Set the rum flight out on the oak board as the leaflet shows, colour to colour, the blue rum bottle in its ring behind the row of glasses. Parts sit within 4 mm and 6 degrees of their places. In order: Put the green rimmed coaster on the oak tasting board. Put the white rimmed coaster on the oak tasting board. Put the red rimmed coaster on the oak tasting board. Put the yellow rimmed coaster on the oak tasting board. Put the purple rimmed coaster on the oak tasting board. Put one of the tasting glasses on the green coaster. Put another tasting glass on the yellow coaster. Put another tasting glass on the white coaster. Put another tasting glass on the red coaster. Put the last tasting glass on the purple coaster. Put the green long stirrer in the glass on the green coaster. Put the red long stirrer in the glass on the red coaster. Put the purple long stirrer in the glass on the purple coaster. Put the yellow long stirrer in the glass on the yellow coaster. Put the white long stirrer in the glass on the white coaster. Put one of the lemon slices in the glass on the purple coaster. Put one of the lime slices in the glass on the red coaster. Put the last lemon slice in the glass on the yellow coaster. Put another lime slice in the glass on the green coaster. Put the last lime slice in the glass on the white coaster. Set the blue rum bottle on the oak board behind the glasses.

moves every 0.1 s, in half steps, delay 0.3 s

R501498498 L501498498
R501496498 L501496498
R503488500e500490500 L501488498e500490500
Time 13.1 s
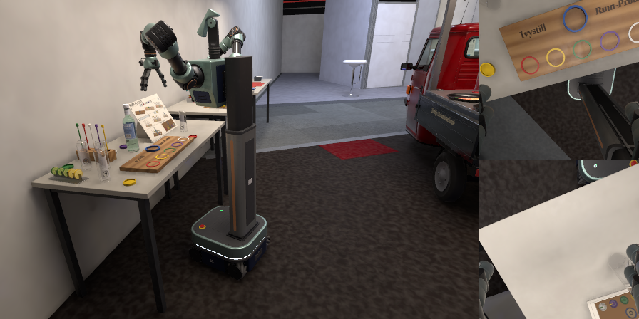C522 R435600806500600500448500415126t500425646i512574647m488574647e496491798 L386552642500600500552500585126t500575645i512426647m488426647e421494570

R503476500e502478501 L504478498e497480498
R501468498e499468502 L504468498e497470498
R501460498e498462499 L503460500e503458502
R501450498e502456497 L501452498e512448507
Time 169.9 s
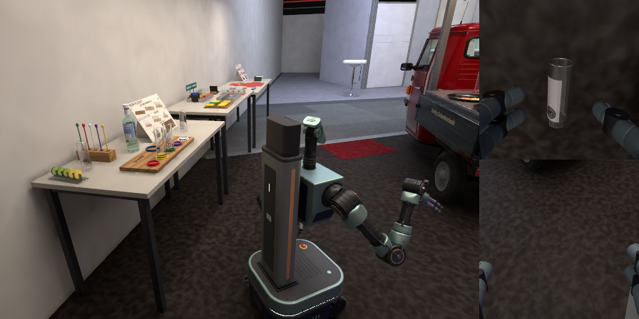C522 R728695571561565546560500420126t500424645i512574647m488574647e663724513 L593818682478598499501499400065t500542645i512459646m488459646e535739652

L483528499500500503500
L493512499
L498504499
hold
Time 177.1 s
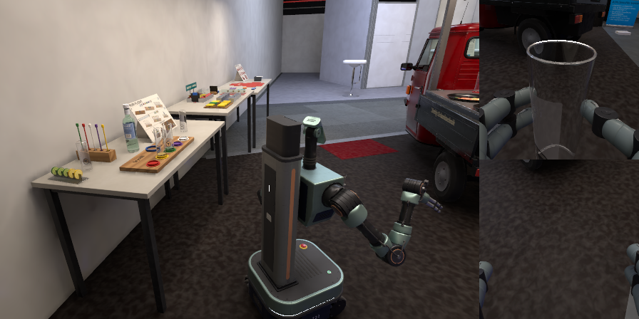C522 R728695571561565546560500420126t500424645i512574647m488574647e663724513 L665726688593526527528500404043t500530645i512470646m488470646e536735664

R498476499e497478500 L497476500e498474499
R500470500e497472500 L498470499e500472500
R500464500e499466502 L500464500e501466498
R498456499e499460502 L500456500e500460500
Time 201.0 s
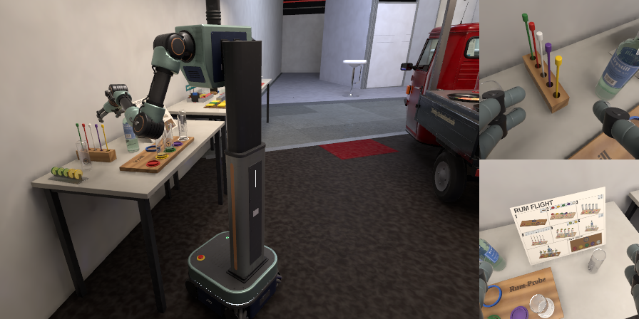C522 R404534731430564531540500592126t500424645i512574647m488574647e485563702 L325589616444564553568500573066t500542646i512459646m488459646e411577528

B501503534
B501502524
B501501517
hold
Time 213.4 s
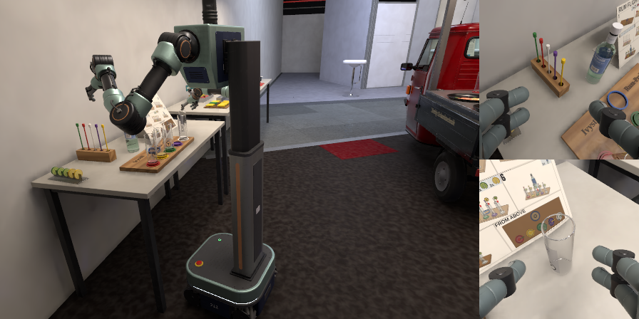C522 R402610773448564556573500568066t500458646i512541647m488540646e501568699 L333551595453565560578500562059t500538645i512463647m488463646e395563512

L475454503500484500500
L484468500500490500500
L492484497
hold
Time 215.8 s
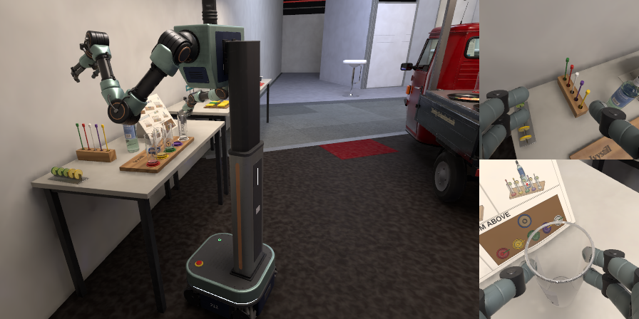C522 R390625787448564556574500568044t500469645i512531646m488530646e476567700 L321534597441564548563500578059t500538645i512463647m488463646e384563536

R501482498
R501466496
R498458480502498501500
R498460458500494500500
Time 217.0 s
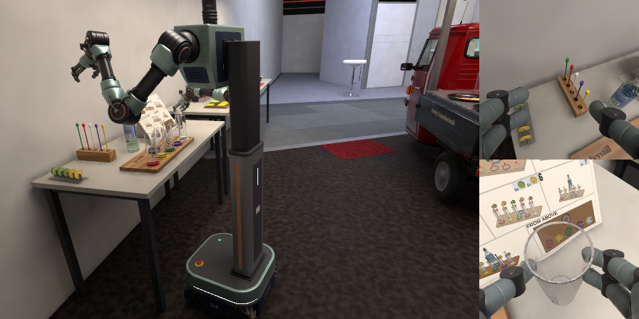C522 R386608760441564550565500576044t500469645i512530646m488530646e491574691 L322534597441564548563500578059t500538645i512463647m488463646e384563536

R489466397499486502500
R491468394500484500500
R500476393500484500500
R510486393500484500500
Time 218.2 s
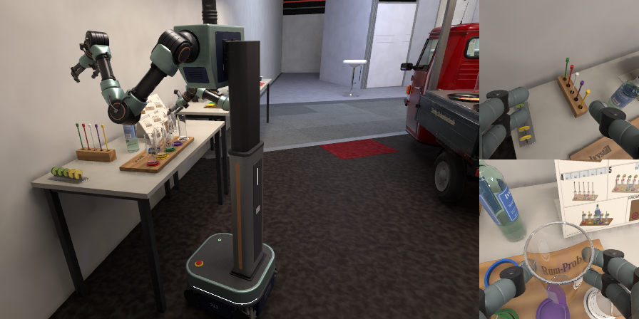C522 R394603696428564526534500594044t500469645i512530646m488530646e508582647 L322534597441564548563500578059t500538645i512463647m488463646e384563537

R504516498
R503504500498500499500
hold
R503496500
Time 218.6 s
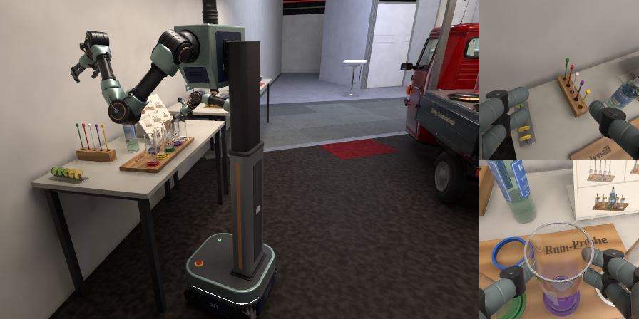C522 R397612692427564523530500595044t500469645i512530646m488530646e511581644 L321534597441564548563500578059t500538645i512463647m488463646e385563537

hold
hold
R501506498503500500500
R500516497
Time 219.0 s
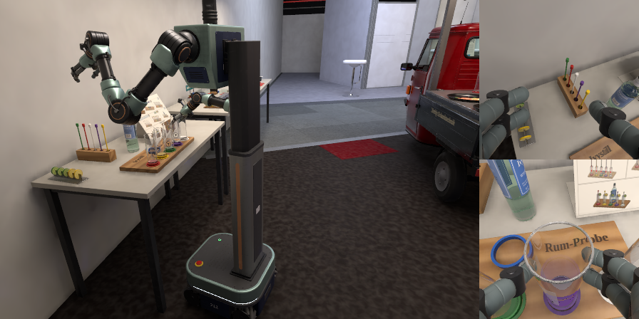C522 R397613692427564523530501595044t500469645i512530646m488530646e511581644 L321534597441564548563500578059t500538645i512463647m488463646e384563537

R501516496501500498500
R501512498
R503510500
R503508500
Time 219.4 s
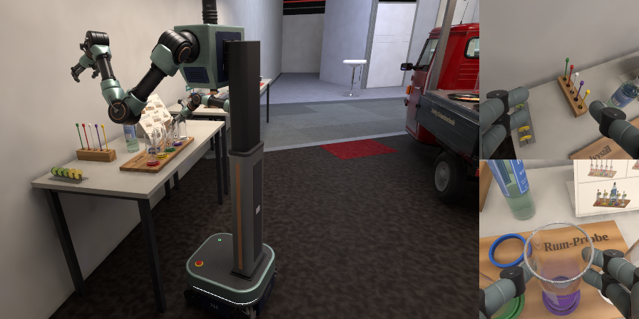C522 R396615692427565524530499595044t500469645i512530646m488530646e510581642 L321534597441564548563500578059t500538645i512463646m488463646e384563537

R503504500
R503500500
hold
hold
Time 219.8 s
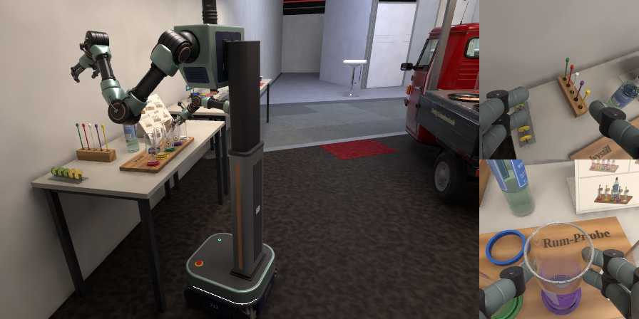C522 R396618692428565524530499595044t500469645i512530646m488530646e510581642 L321534597441564548563500578059t500538645i512463646m488463646e384563537

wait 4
R503500500t500508498i500494499m500494499
Rt500499500i500499500m500499500
Rt500498500i500502500m500502500
Rt500498500i500503500m500503500
Rt500497500i500504500m500504500
Rt500495500i500505500m500505500
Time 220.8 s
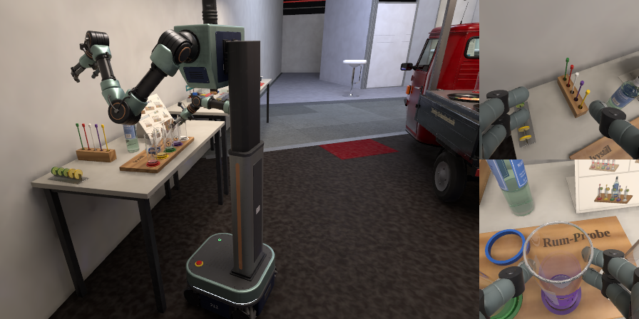C522 R397618692428565524530499595048t500467645i512532646m488531646e511581643 L322534597441564548563500578059t500538645i512463647m488463646e385563537

hold
hold
hold
hold
hold
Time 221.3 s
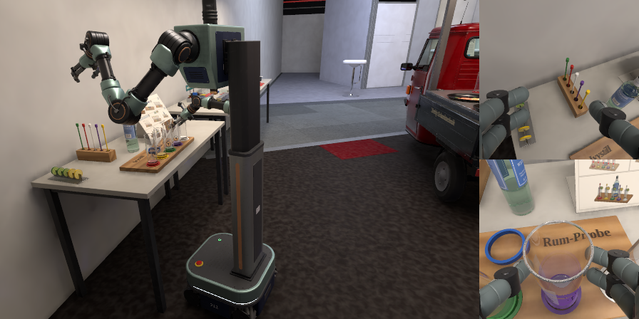C522 R397618692428565524530499595057t500462645i512536646m488536646e511581643 L321534597441564548563500578059t500538645i512463647m488463646e384563537

hold
R511490499 L498502486498496499500t500492500i500508500m500508500
R521482496 L493510469497490498500t500488500i500512500m500512500
R527478491 L489518453495486493500t500488500i500512500m500512500
R529476489 L485522438493482489500t500499500i500501500m500501500
R534472489 L479528423493478487500t500493498i500505499m500505499
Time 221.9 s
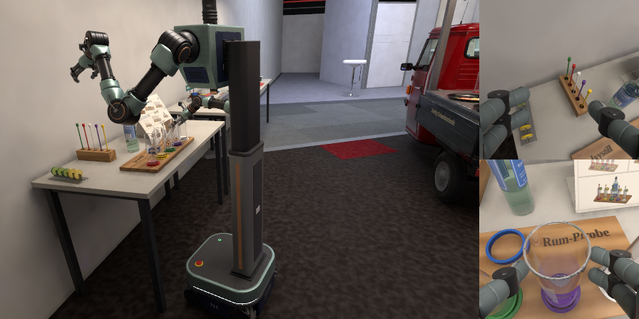C522 R399616691428565524530499595057t500462645i512537646m488536646e513581643 L320535594440566545560500580048t500533645i512468647m488468647e385562533

R536468490 L475534415491476485500t500497500i500503500m500503500
R532466492 L474536413491476485500t500494499i500505499m500505499
R528466497 L471536414492476484500t500488497i500510498m500510498
R515460510500496500500 L469536413492476484500t500499500i500501500m500501500
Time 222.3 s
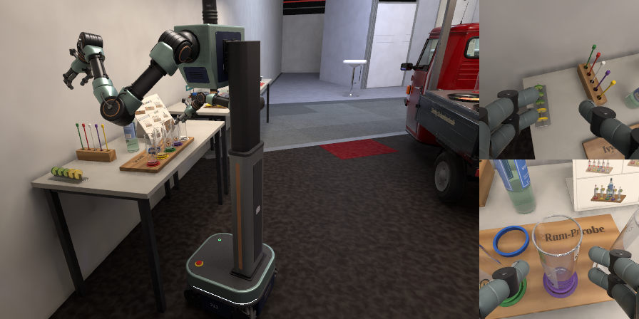C522 R405611689428565524530499595058t500462645i512537646m488536646e520578642 L316542578440573532547500588034t500525645i512474646m488475646e385556516

R499452524500494500500 L471538414494478485500t500493498i500506499m500506499
R484438540500492500500 L470538415495478483500t500505502i500498501m500498501
R476428547500490500500 L468538417495480483500
R468418554500490500500 L468540414495480483500m500497501
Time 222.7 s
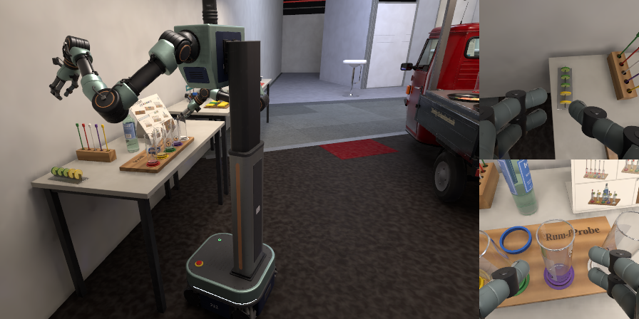C522 R408602691427565522528499596058t500462645i512537646m488536646e525577651 L309551558445582518531500595023t500519644i512480646m488480645e387547501

R467418553497490500500 L471538417497480485500
R465414548499492502500 L471538414497480485500
R462412542500494500500 L472538412495482486500
R459408534500496503500 L472540409498482486500
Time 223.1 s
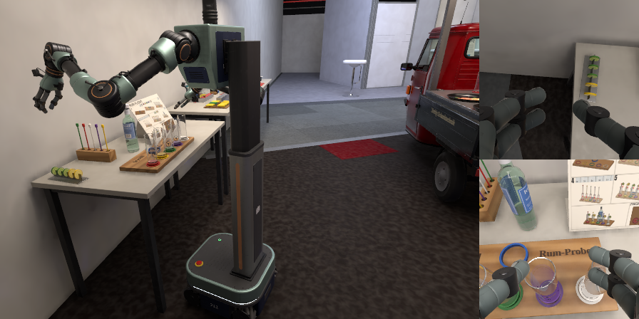C522 R401585701426565516521500598058t500462645i512537646m488536646e520571684 L302560539454589508516499599027t500523645i512479646m488478646e389541494

R456410524 L471540411500482487500
R456410517502502501500 L474540413499482489500
R457406512502504501500 L477540413499482489500
R461404510499506502500 L479538410499482492500
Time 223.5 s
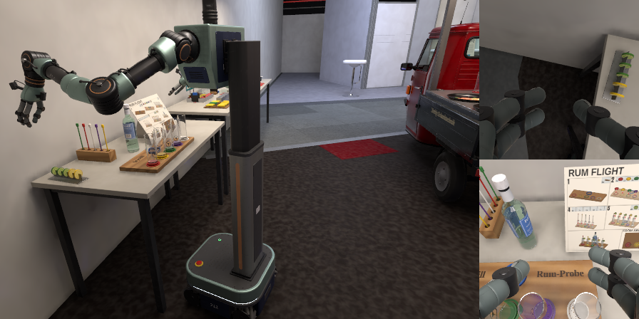C522 R392566709425564514518500598058t500462645i512537646m488536646e506567700 L295569520464593502503499600027t500523645i512479646m488478646e388539494

R467408510500506500500 L486536411499482494500
R474414510 L493536408498482496500
R481428511500502500500 L499534410498482499500
R488448509500502500500 L506528421498484503500
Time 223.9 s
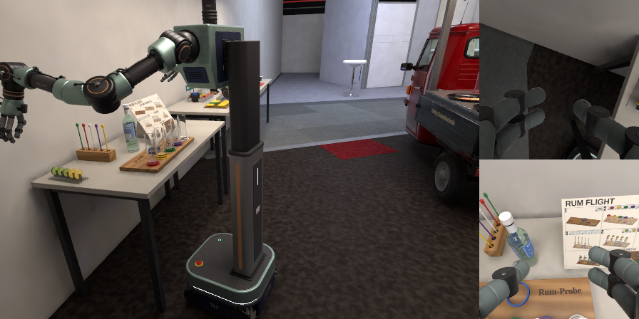C522 R383546711425564516521500598058t500462645i512537646m488536646e480568700 L290579500471596497489499599027t500523645i512479646m488478646e385538496

R495466506 L509520436498488506500
R499482504 L510514455499492504500
L509508469500494503500
L505502487499496502500
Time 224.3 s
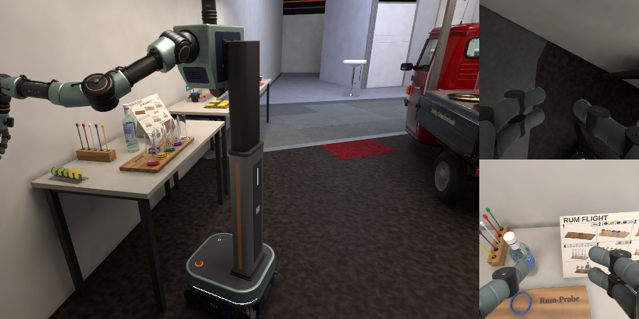C522 R379534713425564517522500597058t500462645i512537646m488536646e466563700 L290586483471595493478500597027t500523645i512479646m488478646e386536493

hold
hold
hold
hold
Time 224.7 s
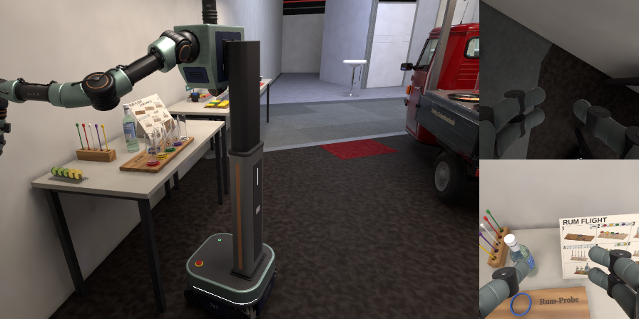C522 R379533713425564517523500597058t500462645i512537646m488536646e465563700 L290587478470595492475500597027t500523645i512479646m488478646e387535492

hold
L506496502
R506498502 L506496505
hold
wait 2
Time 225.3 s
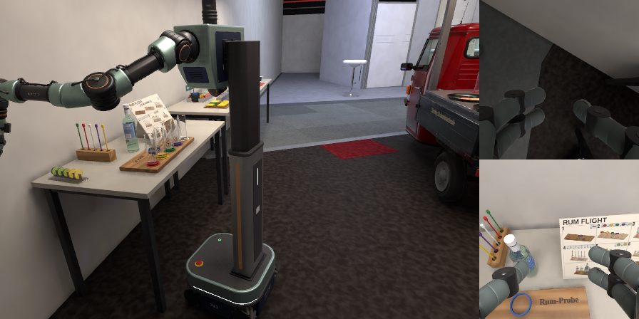C522 R379533713425564517523500597058t500462645i512537646m488536646e465563701 L291587479470595492475500597027t500523645i512479646m488478646e388535491

B500500498
B500500492
L504496501 B500500482
B500500470
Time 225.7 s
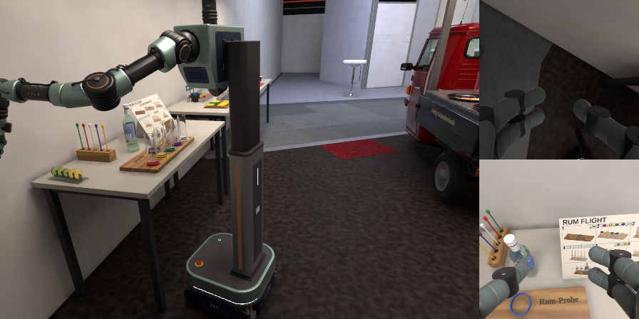C522 R379533713425564518523500597058t500462645i512537646m488536646e466563701 L290587479470595492475500597027t500523645i512479646m488478646e388535491

B500499459
B501499449
B501500442
B500500434
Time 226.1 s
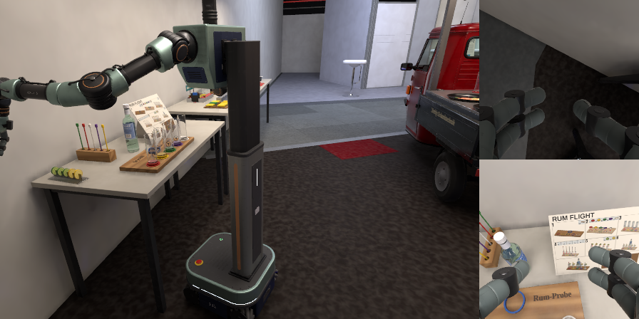C522 R390533721427564524531500595058t500462645i512537646m488536646e475563702 L282587496469595495483500599027t500523645i512479646m488478646e380535500

B500499430
B501499426
B501499423
B500499421
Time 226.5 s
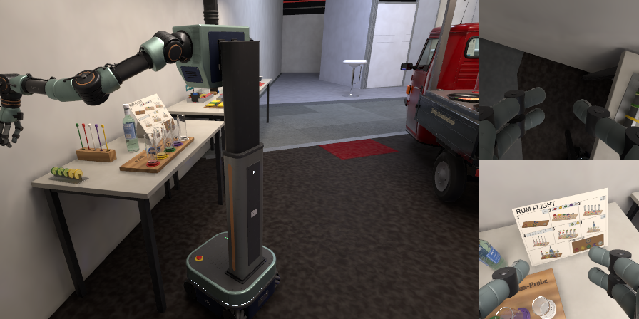C522 R417533737433564538549500587058t500462645i512537646m488536646e497563701 L267587537469595501503500600027t500523645i512479646m488478646e364535521

B500499421
B501500426
B501500430
B500499435
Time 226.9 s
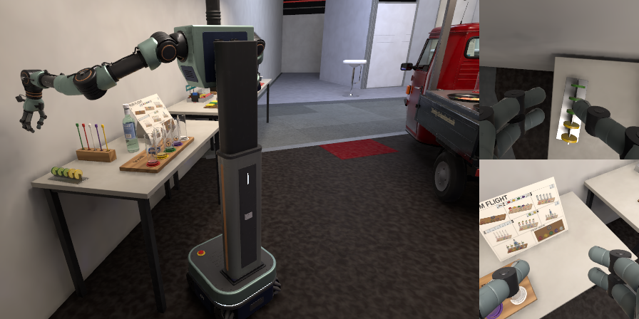C522 R453534749444564552568500573058t500462645i512537646m488536646e522563694 L260587589470595508526500597027t500523645i512479646m488478646e351535551

B500499442
B500500450
B500500460
B500500471
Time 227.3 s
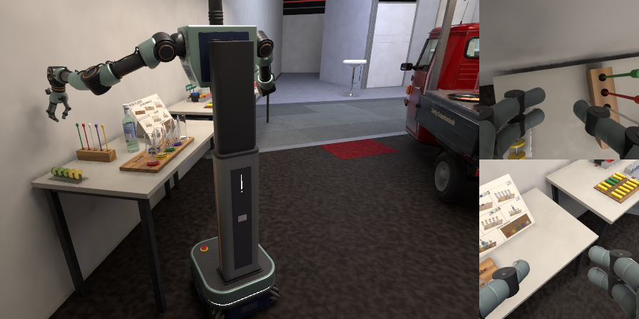C522 R484533751455564562581500559058t500462645i512537646m488536646e542563685 L264587632472595513544500590027t500523645i512479646m488478646e345535578

B501500481
hold
hold
hold
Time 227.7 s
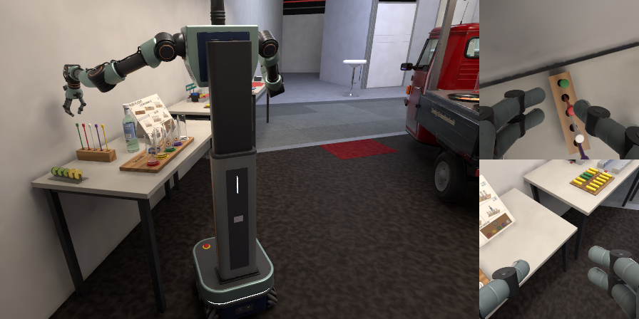C522 R500533750461564566586500551058t500462645i512537646m488536646e550563678 L269587653473595516553500585027t500523645i512479646m488478646e344535591

hold
hold
hold
hold
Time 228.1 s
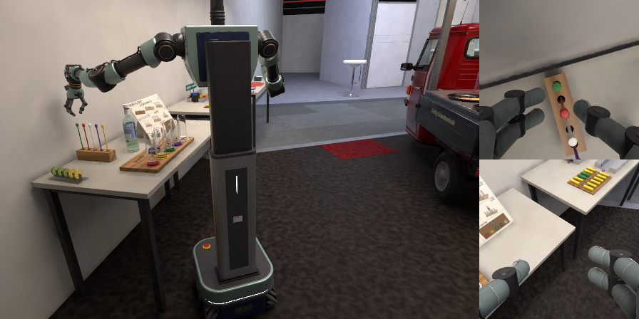C522 R499533750461564566586500550058t500462645i512537646m488536646e550563678 L269587653474595516553500585027t500523645i512479646m488478646e344535591

hold
L504504498500496500500
L506512499500494500500
L505522497500492500500
L504528495500494500500
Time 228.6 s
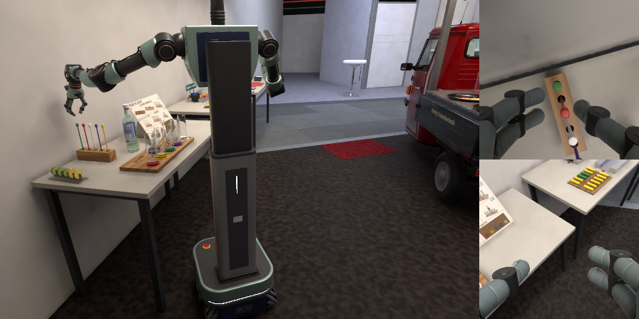C522 R500533750461564566586500551058t500462645i512537646m488536646e550563678 L269587653473595516553500585027t500523645i512479646m488478646e344536591

L502524497500496500500
L501516498
L501506498
hold
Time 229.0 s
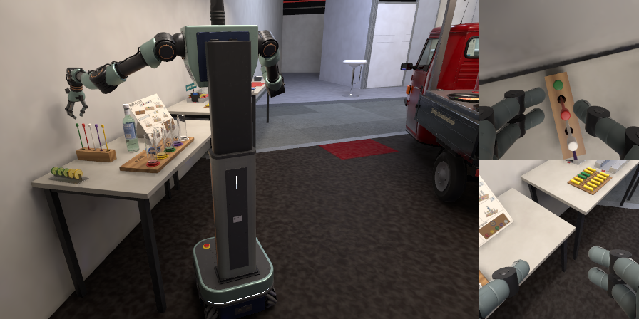C522 R500533750461564566586500551058t500462645i512537646m488536646e550563678 L269593653473595515548500587027t500523645i512479646m488478646e346538592

hold
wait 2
L497510500
L493524502
L492534504
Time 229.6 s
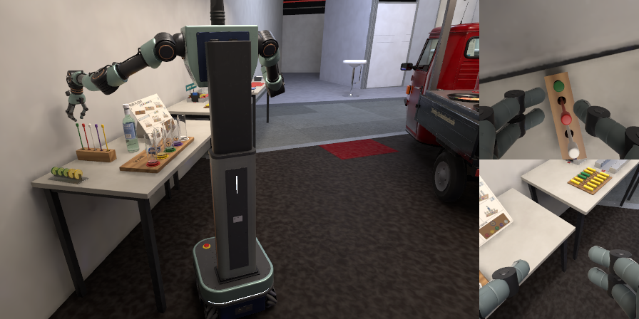C522 R500533750461564566586500551058t500462645i512537646m488536646e550563678 L269594653473595515548500588027t500523645i512479646m488478646e346539593

L491538505502500501500t500497500i500503500m500503500
L493532505t500496500i500504500m500504500
L498520503t500496500
L501508498t500496500i500504500m500504500
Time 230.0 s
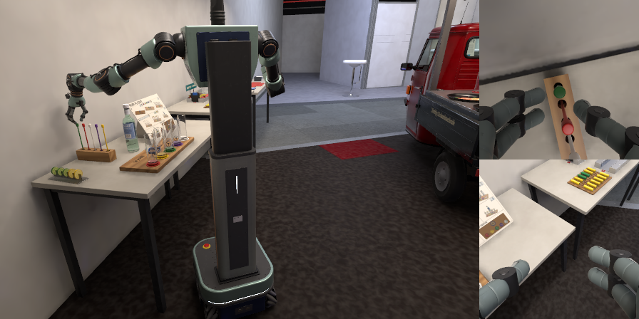C522 R500533750461564566586500550058t500462645i512537646m488536646e550563678 L267601654473595515548500588027t500523645i512479646m488478646e347541599

L502500497t500496500i500504500m500504500
Lt500496500i500504500m500504500
Lt500496500i500504500m500504500
Lt500496500i500504500m500504500
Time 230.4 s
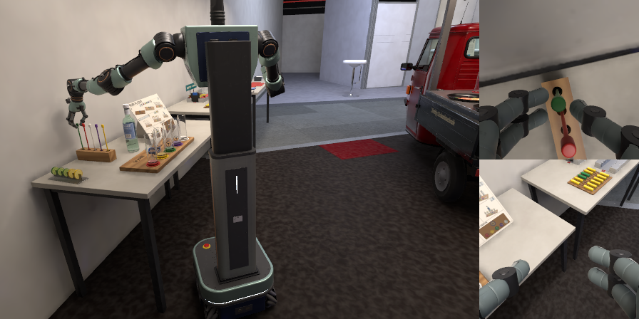C522 R500533750461564566586500551058t500462645i512537646m488536646e550563678 L266605654473595515548500588018t500518645i512483646m488482646e348541602

Lt500496500i500504500m500504500
Lt500498500i500501500m500504500
Lt500501500i500499500m500504500
Lm500504500
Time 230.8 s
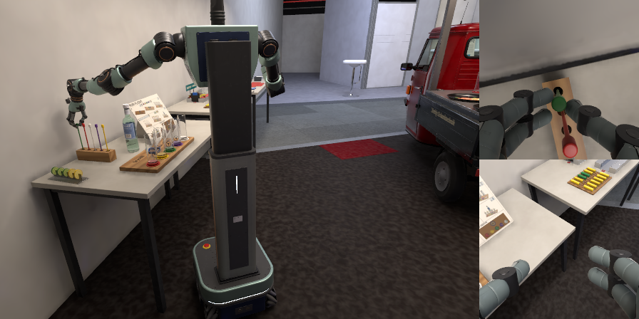C522 R500533750461564566586500550058t500462645i512537646m488536646e550563678 L265605654473595515548500588010t500514645i512487646m488487646e348541602

Lm500504500
Lm500504500
Lt500499500i500501500m500500499
Lt500497500i500503500m500503500
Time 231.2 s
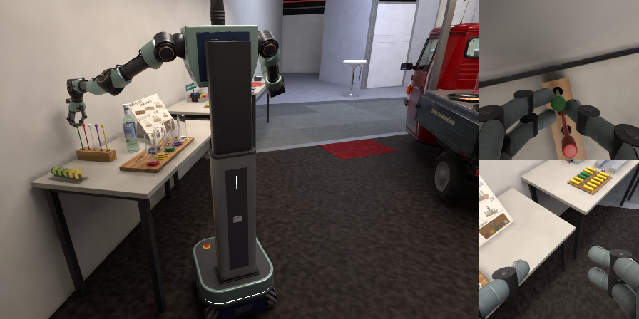C522 R500533750461564566586500551058t500462645i512537646m488536646e550563678 L265605654473595515548500588009t500514645i512486647m488491646e348541602

Lt500495500i500505500
Lt500499500i500502500
Lt500497498i500503498m500500499
Li500503498
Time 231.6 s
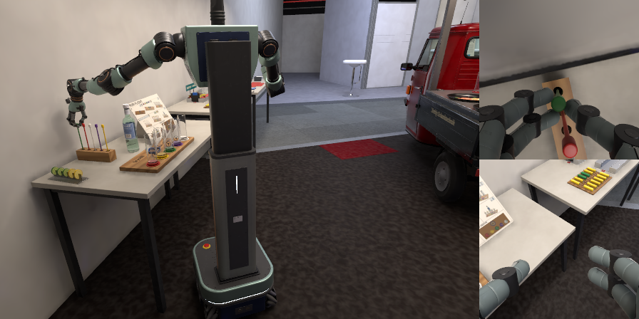C522 R500533750461564566586500551058t500462645i512537646m488536646e550563678 L265605654473595515548500588005t500513646i512487647m488494646e348541602

Lt500495498i500505498m500501499
Lt500496499i500505499
hold
hold
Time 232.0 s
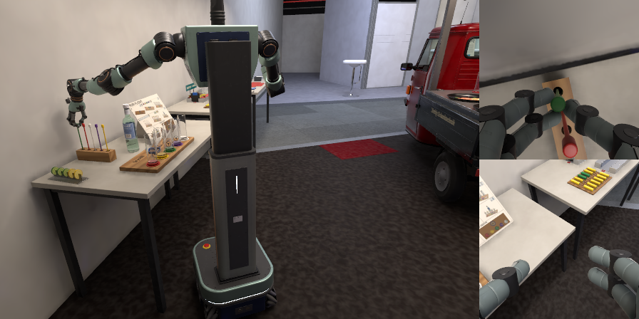C522 R500533750461564566586500551058t500462645i512537646m488536646e550563678 L265605654473595515548500588004t500512645i512487647m488495645e348541602

L504486498
L502474497
L502464497
L504458498
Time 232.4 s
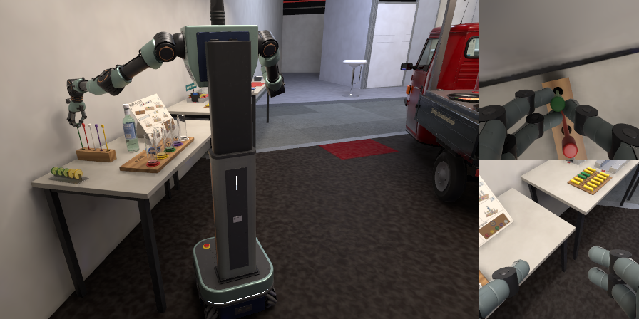C522 R500533750461564566586500551058t500462645i512537646m488536646e550563678 L266604654473595515548500588003t500512645i512487647m488496645e348541601

L502452497
L504448498
L509452502500502500500
L511456509500504500500
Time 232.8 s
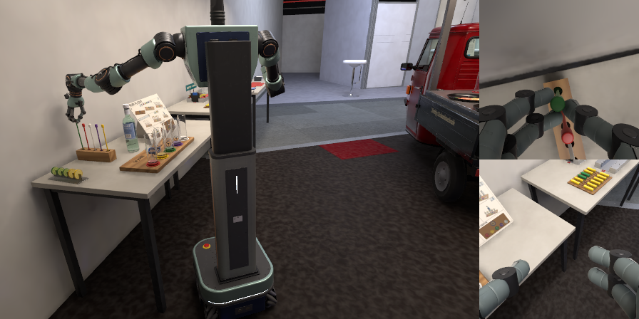C522 R500533750461564566586500551058t500462645i512537646m488536646e550563678 L265596654473595515548500588003t500512645i512487647m488496645e346539599

L524464524500510500500
L540466544500516500500
L556468559500524500500
L564466568500528500500
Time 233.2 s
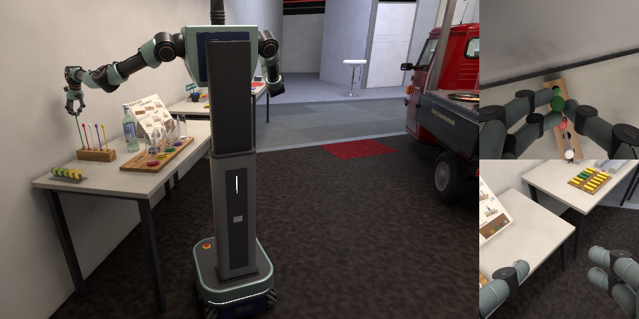C522 R500533750461564566586500550058t500462645i512537646m488536646e550563678 L268587657473595516551500586003t500512645i512487647m488496645e345537597

L567464570500528500500
L569464574501530498500
L569470571501530498500
L570470570500532500500
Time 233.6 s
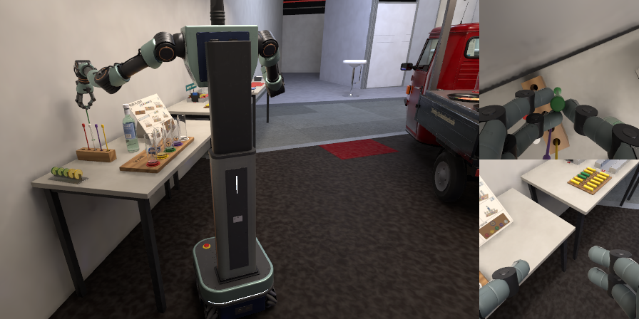C522 R500533750461564566586500550058t500462645i512537646m488536646e550563678 L280580672477595521567500574003t500512645i512487647m488496645e347540602

L573470569500532500500
L574472571500532500500
L578474569500532500500
L579476564500534500500
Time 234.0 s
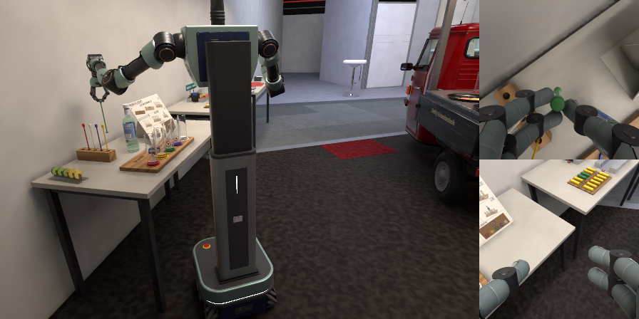C522 R500533750461564566586500550058t500462645i512537646m488536646e550563678 L295574688483595526582500557003t500512645i512487647m488496645e351543612

L584482555500536500500
L586488542501536498500
L591498520501536498500
L590506492500534500500
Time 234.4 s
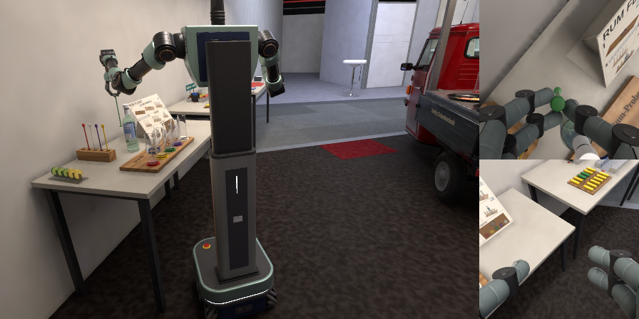C522 R500533750461564566586500550058t500462645i512537646m488536646e550563678 L312570702490595529594500534003t500512645i512487647m488496645e357546623

L588506462500532500500
L584502441501530498500
L580494430501528498500
L578484429498528499500
